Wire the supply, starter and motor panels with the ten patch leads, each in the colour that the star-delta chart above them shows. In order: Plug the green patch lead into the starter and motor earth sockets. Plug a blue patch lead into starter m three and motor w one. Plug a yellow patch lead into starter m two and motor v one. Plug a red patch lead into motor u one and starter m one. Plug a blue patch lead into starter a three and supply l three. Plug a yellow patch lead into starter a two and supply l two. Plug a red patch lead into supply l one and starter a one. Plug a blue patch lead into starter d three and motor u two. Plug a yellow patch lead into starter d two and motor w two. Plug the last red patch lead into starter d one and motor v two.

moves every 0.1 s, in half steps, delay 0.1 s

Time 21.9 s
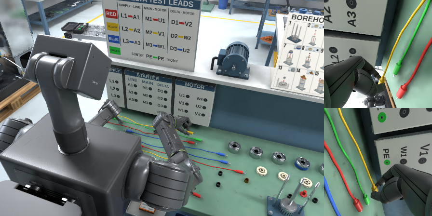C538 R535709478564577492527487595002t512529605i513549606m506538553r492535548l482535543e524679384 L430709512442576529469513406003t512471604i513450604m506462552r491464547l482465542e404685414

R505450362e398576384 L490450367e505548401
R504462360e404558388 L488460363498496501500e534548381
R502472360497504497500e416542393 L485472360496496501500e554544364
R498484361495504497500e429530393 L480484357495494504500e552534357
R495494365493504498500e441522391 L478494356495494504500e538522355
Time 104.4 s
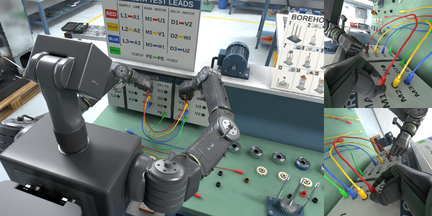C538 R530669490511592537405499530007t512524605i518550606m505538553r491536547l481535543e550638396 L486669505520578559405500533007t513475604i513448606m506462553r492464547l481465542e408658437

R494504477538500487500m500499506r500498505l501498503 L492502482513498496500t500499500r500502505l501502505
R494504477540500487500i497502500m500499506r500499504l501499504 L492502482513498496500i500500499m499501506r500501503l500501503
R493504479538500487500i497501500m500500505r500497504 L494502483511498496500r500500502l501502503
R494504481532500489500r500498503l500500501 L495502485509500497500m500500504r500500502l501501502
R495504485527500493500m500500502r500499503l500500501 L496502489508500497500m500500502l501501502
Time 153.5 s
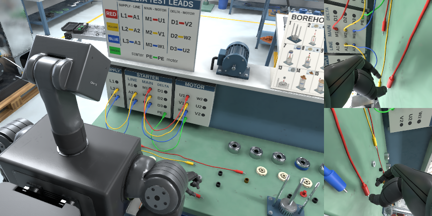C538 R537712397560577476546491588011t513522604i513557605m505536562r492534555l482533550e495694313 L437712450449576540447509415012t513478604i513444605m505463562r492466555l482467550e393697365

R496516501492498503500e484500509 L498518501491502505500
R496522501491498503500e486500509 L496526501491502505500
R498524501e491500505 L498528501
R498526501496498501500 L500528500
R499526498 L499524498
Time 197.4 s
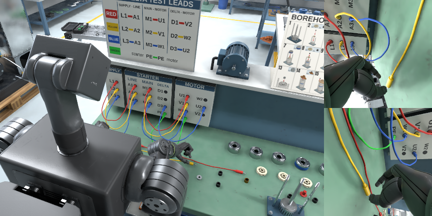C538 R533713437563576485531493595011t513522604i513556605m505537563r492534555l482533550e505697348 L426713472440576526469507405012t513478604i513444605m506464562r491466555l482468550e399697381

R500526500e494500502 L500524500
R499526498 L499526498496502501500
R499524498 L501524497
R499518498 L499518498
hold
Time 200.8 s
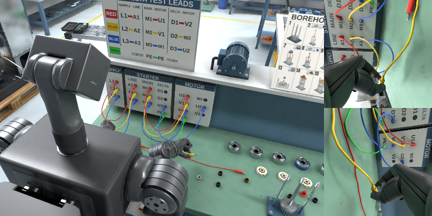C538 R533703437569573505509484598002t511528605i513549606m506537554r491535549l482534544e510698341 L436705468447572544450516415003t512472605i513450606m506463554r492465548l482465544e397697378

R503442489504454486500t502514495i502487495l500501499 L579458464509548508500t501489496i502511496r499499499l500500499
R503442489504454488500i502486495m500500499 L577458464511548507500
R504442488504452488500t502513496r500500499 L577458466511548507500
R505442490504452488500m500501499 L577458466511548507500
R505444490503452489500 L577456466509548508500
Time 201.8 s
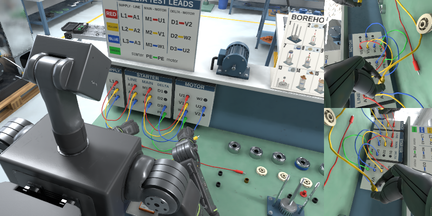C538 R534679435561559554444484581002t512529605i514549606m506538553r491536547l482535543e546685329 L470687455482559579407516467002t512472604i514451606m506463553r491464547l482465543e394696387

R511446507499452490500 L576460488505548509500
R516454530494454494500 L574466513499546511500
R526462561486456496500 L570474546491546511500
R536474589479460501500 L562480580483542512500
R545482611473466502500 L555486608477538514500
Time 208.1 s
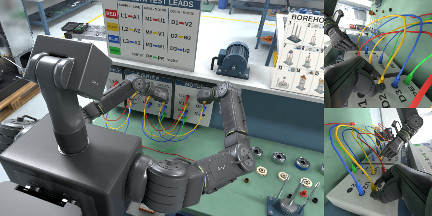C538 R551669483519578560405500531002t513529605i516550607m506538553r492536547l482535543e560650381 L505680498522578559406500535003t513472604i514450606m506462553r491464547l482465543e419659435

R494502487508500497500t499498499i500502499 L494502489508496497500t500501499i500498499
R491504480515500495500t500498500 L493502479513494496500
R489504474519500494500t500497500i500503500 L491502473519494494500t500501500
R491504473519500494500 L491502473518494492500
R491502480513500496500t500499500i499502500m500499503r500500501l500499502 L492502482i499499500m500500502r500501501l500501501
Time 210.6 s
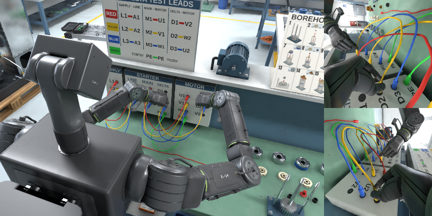C538 R550670479522570568405500531000t512531605i513548606m506536562r492533555l482533550e563656372 L504681494522569569405500531000t513470604i514451605m506463562r492466556l482468550e413666432

Rt501511495i502489495m500500497r500500497l500500498 Lt500499500i500501500
Rl501500498 Lt500495498i500505498r500500499
R498498501t501509497i501491497l501500498 L498498501t501491496i502509496m500500497r500500497l500500498
R497496503t501506498i501494498m500500497r500500498l501500498 L497496505t501489496i502511496
R498496507r500500498l500500498 L498496507t501489496l501500498
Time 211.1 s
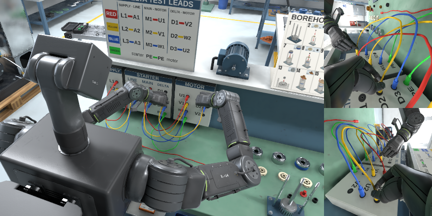C538 R550670479522570568405500531000t513532604i514546605m506537559r492533553l482533548e563655373 L504681494522569569405500531000t513468604i513453605m506463562r492466555l482468550e414666432

R501496510l500500498 L499498511m500500497r500500498l501499498
R504500513t500508498i501492498m500501498r500501498 L502500514r500500498
R506502517t500509497i501491497l500501498 L502502518m500500497r500500498l500500498
R506504519t500511497i501490496m500500498r500501498 L502504520
R508504523t500512496i502489495m500500498 L503504522m500500497r500500498l500500498
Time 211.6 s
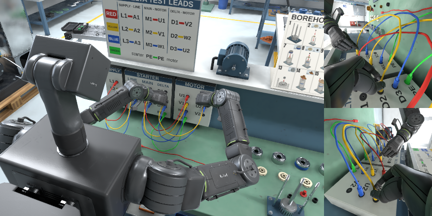C538 R550669480522570568405500530000t514531604i514546606m506537556r492534550l482534545e562655374 L504680495522569569405500531000t515468604i514453605m506463557r492466551l483467546e415665432

Rt500513495i502488495m500500498r500501498l500501499 L503504522
R506504519502502499500l500501499
L502506518500500500500m500499498r500499498l500499499
Rt499513496r499501499l500500499
hold
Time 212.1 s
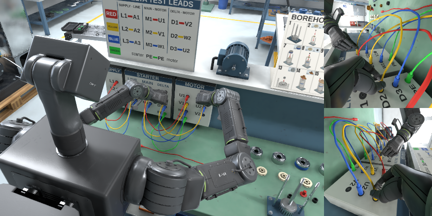C538 R550669481522569568405500531000t515531604i514546605m506537553r492535548l482535543e561655376 L504680497522569569405500531000t515468604i515453605m506463554r492466549l482467544e416664433

hold
hold
Li501510496r500499499l500499499
hold
hold
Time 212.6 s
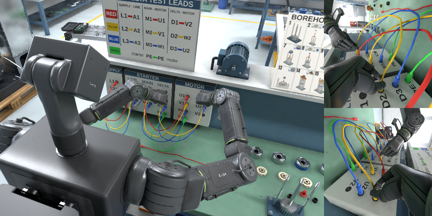C538 R551669481522569569405500531000t515531605i514546605m506537553r491536547l482535543e561655376 L504680497522569569405500531000t515468604i515453605m506462552r492466548l482466544e416664433

R503504508 L501504508
R501502504 L499502504
R500502500 L498502501
R499500498i501488495 L497502497r499499500
R499500498t499507497i501493497m500500501r500500501l500500501 Lt499494498i500505498m500500502r500500501l500500501
Rt499498499i500503499m500498504r500499503l500499502 L497500499t498503500i499497500m500501506r500501505l500501503
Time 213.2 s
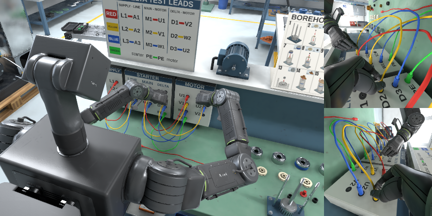C538 R550669481522569569405500531000t514531605i514546605m506537553r491536547l482535543e562655375 L504680496522569569405499531000t514468604i514453605m506462552r492465547l482465543e415665433

Rt499492500i499509500m499499508r500498507l501498506 Lt499509500i499491500m500500506l501502506
R499496498t499491500i499510500l501499504 L497496499t499510500i499491500m500501507l500501503
R497486491t499491501i499510501 L495488491i499492501r500500502
R493476479t499496500i499504500m500500502l500500501 L489476480i499497501r500500502l500500501
R493470458t500499500m500500501r500500502l500500501 L477470463t500501500m499500502
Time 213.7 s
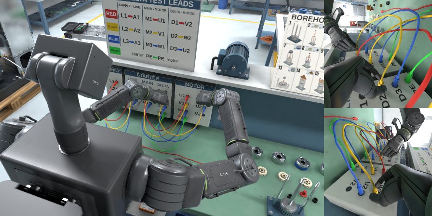C538 R551669481522569569405500531010t513523604i513556605m505536561r491534554l482533548e562655374 L504680496522569569405499531011t513477604i513444605m506464561r492466552l482466547e414665433

R490474438t500498500i500502500 L463472447499498498500i500501500r500500502
R479486416499508503500t500493500i500507500l500500501 L444476432499490496500l500500501
R459500402497514505500t500487500i500513500 L424482422500478494500l500500501e432550461
R440514396498522507500t500485500i500515500 L410490420499466492500r500500501e429560445
R426526396496526508500l501500501 L404496420499458490500
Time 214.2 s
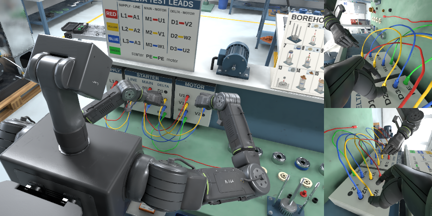C538 R548665469525569568406499535021t512516605i513563605m505536562r491534556l482533549e568656363 L496675486520569570404501526012t513478604i513443606m505464563r492466555l482467549e405670429

R417534401496528508500 L402500427498454488500l501501501
R415540408497530509500 L400504434498452486500
R413546415497530509500 L398508445498450486500
R412552419497530509500e465562465 L394514455498450488500
R410558426494530508500e449574475 L392518466498450488500
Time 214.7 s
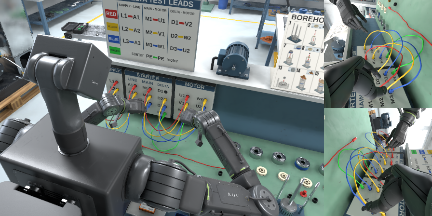C538 R532672449534572560415496553037t512505605i513574605m505536562r491534556l482533550e569661348 L475675472504569572401510496012t513478604i513444606m505464563r492466555l482468550e391682415

R410562433496532508500e436582479 L387524478498450488500
R408566440496532508500e425586483 L386530487498450488500
R408570444496532508500e412588481 L384534494499450490500
R408572446496532508500e402586478 L383534497499450490500
R409572448496532508500 L384534498499450490500
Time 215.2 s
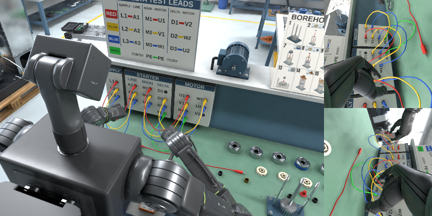C538 R514686435541576550429493570038t512505605i513574605m505536562r491534556l482533550e556678343 L452680467486571569409519462012t513478604i513444606m505464563r492466555l483468550e380688399

R411572447496532508500 L386534498499452490500
R414570450496530508500 L392534498499454490500
R429568458495524504500e406544459 L409528499499460492500
R448566469494518502500e412534456 L432520497500470494500
R468562481493510498500e436522464 L460512499501482497500
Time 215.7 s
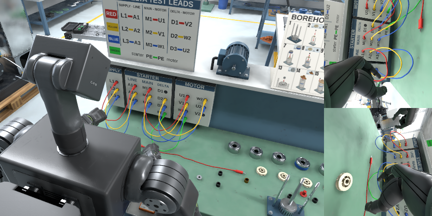C538 R496701425547580538446492584038t512505605i513574605m505536562r491534556l482533550e535692336 L429687467470573561428525435012t513478604i513444606m505464563r492466555l483468550e372689384

R484556490492504496500
R494538496
L499500498500498500500
L499500498
hold
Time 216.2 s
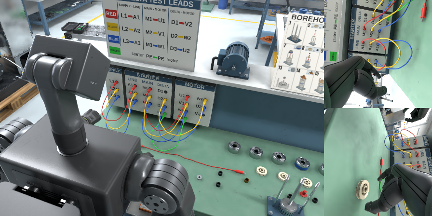C538 R492711423549581532450496587038t512505605i513574605m505536562r491534556l482533550e527695332 L424689467467574559433526430012t513478604i513444606m505464563r492466555l483468550e371689381

hold
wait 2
R501500497
L503498497
R501500497
hold
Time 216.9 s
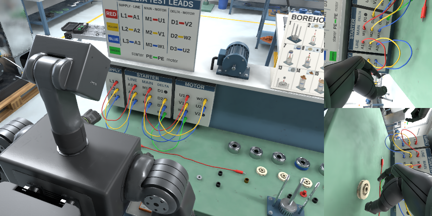C538 R492712423549581532450496586038t512505605i513574605m505536562r491534556l482533550e527695331 L424689467466574559434526430012t513478604i513444606m505464563r492466555l483468550e371690380

hold
hold
R501510497497500499500
R501522497495502497500
R499528498
R499528498
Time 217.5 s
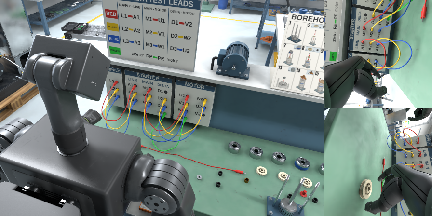C538 R493714423550581531450498587038t512505605i513574605m505536562r491534556l482533550e527695331 L424689467466574559434526430012t513478604i513444606m505464563r492466555l483468550e371690381

R499526498499500498500
R501522497
R501516497
hold
hold
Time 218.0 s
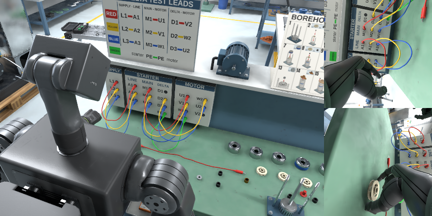C538 R493719423551581530450499587038t512505605i513574605m505536562r491534556l482533550e526695331 L424689467466574559434526430012t513478604i513444606m505464563r492466555l483468550e371690381

Rt501502500i500497500
Rt501505500i500494500
hold
Ri500494500
Rt501504500i500494500
Rt502504500
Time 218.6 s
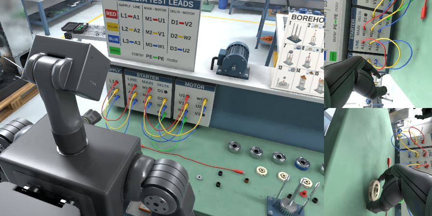C538 R493719423551581530450499587032t511508604i512568605m505536562r491534556l482533550e526695330 L424689467466574559434526430012t513478604i513444606m505464563r492466555l483468550e371690381

Rt502504500i501495500
Rt502505500i501495500
Ri501495500
Rt501505500i500495500
Rt502503500i501497500
Rt502507499i501493499m500500498r500500498l500500499
Rt502511499i501489498m500500497l500500498
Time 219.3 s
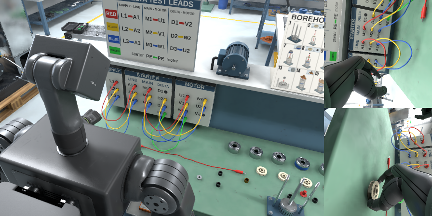C538 R493719423551581530450499587026t511511604i512564605m505536562r491534556l482533550e526695330 L424689467466574559434526430012t513478604i513444606m505464563r492466555l483468550e371690381

Rr500500497
Rt502511499i502488498m500500497l501500498
Ri502489498r500500498l501500498
Rm500500497r500500498
hold
Rm500500497r500500498l500500498
R501494497
R501484497
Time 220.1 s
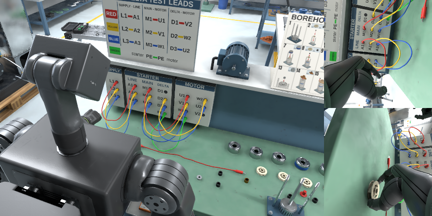C538 R493719423551581530450499587024t511512604i513563605m505536556r492534551l483533546e526695330 L424689467466574559434526430012t513478604i513444606m505464563r492466555l483468550e371690381

R501478502500496500500t501510499i501491499m500501498r500501498l500500498
R500478506500490500500t500506499i500494499m500501499l500501499
R498484513500482500500t500505500i500495500m500501501
R499492522500472500500r500501500l500501501
R499496528500464500500m500500502r500501501
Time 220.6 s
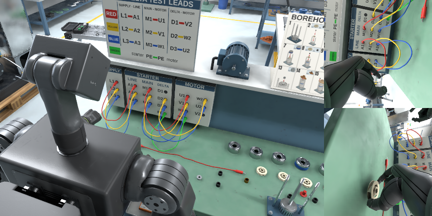C538 R493716424550581532447499584025t512512604i513563605m505537554r492534549l482534544e528694332 L424689467466574559434526430012t513478604i513444606m505464563r492466555l483468550e371690381

R498498532500458500500t500506499i501494499m500499502l500500501
R499498534501454502500t500507499i501493499
R499498536501452502500t500509499i501492499m501500500 L499500498
R499498536501452502500t500510499i501491498m500501498r500500499l500500499
R499500536500452500500t501511499i501490498r500501498
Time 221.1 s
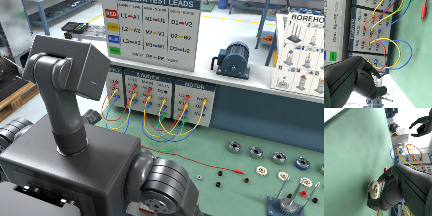C538 R492715431539581545424499566025t512512604i513563606m505537556r492535550l482534545e539690340 L425689467466574559434526430012t513478604i513444606m505464563r492466555l483468550e371690380

R501500534501458502500t501511499i501489498m500500498l500501498
R501498529501464502500r500501498
R501502523499472503500m500500499
R502508514498482501500
R500514506500490500500t501510499i501491499
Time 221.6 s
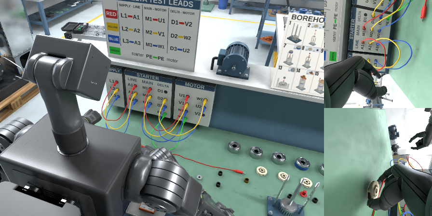C538 R491715438524581554409499542025t512512605i513563605m505537554r492536547l482535543e549683349 L424689467466574559434526430012t513478604i513444606m505464563r492466555l483468550e371690380

R500520500t500506499i500494499
R499516498t500503500i500497500
R499510498t500499500i500499500
Ri500501500
Rt500499500i500501500
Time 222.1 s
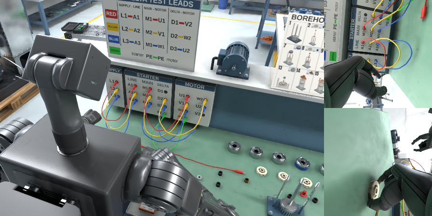C538 R491718439522581555407499538026t512511605i513564606m505538553r492536547l482535543e550682350 L424689467466574559434526430012t513478604i513444606m505464563r492466555l483468550e371690380

Rt500498500i500502500
Rt500497500i500503500
Rt501492500i501510500m500499503r500498502l500498502
Rt501493500i501512500m500500505r500499503l500499502
Ri501511499m500500505r500498506l501498505
Ri501507499m500500505l500500503
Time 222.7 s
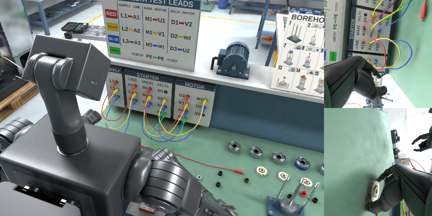C538 R491719439522581555407499538039t512504605i513574606m505537557r492535549l481534545e550682350 L424689467466574559434526430012t513478604i513444606m505464563r492466555l483468550e371690380

R499490498t501501500i500501500m500499505r500499505l501499505
R499474498501500502500t502505500i500494501m500499503l500500503
R504458499501502504500t501510500i500488501m500500499r500500499l501500500
R511448496504506505500t500511500i500488500m500500497
R523450492504512505500t499501500i499498500m500500501r500500501l500500501
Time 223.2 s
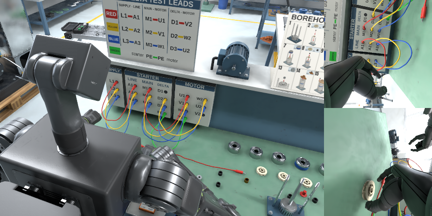C538 R491714439521581555408498538031t513509605i513570606m505536561r492534554l482533549e550681350 L424689467466574559434526430012t513478604i513444606m505464563r492466555l483468550e371690380

R541460489506522504500t500503500i500497500
R554468486508532504500t500507500i500493500
R567474486509540503500t500510500i500488500
R573474484509544503500t500501500i500497500
R575474484509546503500t500506499i500493499m500500499r500500499l500500499
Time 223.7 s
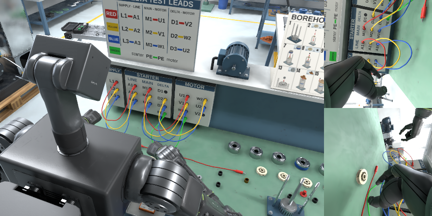C538 R501707437529579554417493555016t513519605i513559606m505536562r492534556l482533550e553681344 L424689467466574559434526430012t513478604i513444606m505464563r492466555l483468550e371690380

R577474483511546501500t500504500i500497500m500501500r499500500l501500500
R577474483511546501500t500503499i500495499r500500499
R577474483511546503500t501506499i501492498m500500499r500500498l500500499
R577474483511546503500t500501500i500499500m500500501r501500500l500499500
R577474483509546503500i499502501r500500501
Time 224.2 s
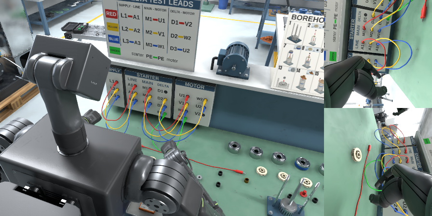C538 R518701434543576548438486577008t513524604i514552604m505537562r492534554l482533549e552682333 L424689467466574559434526430012t513478604i513444606m505464563r492466555l483468550e371690380

R577474483509546501500m500500501l500500501
R577474485509546501500
R577474485511548503500
R575474486511546503500
R571476485509542501500
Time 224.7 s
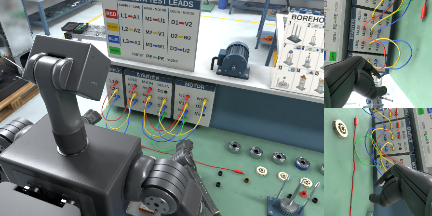C538 R534696430555575537466479592010t513523604i512556606m505537563r492534556l482533550e549683327 L424689467466574559434526430012t513478604i513444606m505464563r492466555l483468550e371690380

R559480487507536502500
R547484489506530500500
R531488492504520501500
R517494494502512499500
hold
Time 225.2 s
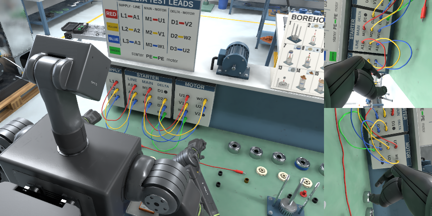C538 R545693428561574528487475596010t513523604i512556606m505537563r492534556l482533550e546685326 L425689467466574559434526430012t513478604i513444606m505464563r492466555l483468550e371690380

hold
hold
hold
B500496500
B501485500
B501471500
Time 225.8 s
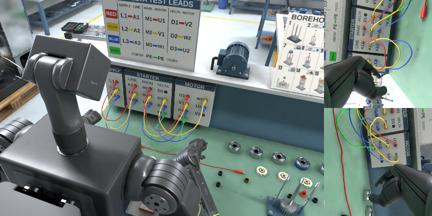C538 R545692428562574527489475596010t513523604i512556606m505537563r492534556l482533550e546685326 L425689467467574559434526430012t513478604i513444606m505464563r492466555l483468550e372690380

B502458501
B502450501
B502448501
B502452500
B502461500
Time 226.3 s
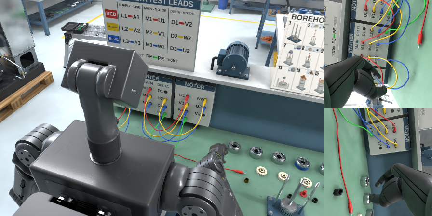C538 R568693421561574527488475596010t513523604i512556606m505537563r492534556l482533550e568685319 L447689461466574559434526430012t513478604i513444606m505464563r492466555l483468550e393690374

B501475500
B501489500
hold
hold
hold
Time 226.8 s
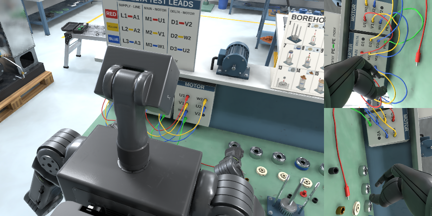C538 R579693418562574527488475596010t513523604i512556606m505537563r492534556l482533550e579686317 L458689458466574559434526430012t513478604i513444606m505464563r492466555l483468550e404689371

hold
hold
hold
hold
hold
